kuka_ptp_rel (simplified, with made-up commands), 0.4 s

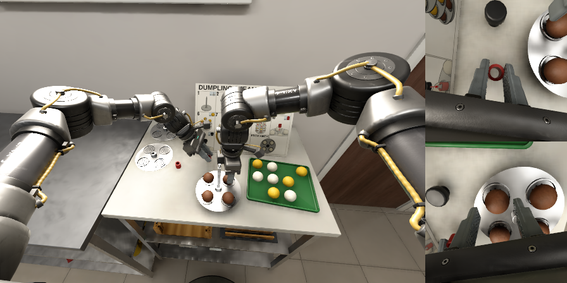R joints 101 1 -110 95 -70 9 86, 489 -19 75, 1 -1 -100, -99 -14 -1, 50. L joints 89 24 -107 81 -43 23 -123, 585 66 48, -6 -58 -82, -99 12 -1, 21. Torso joints 745. Base. Camera 133 8 584, 71 7 -70, 9 -100 0

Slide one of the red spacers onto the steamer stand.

R: PTP_REL {A1 8.01, A2 7.11, A3 -2.63, A4 9.42, A5 3.38, A6 4.60, A7 -6.52}
L: PTP_REL {A1 7.30, A2 3.25, A3 3.72, A4 15.94, A5 -2.52, A6 -3.54, A7 12.97}
L: GRIP(0.0)
SET_torso({t1 -1.5})
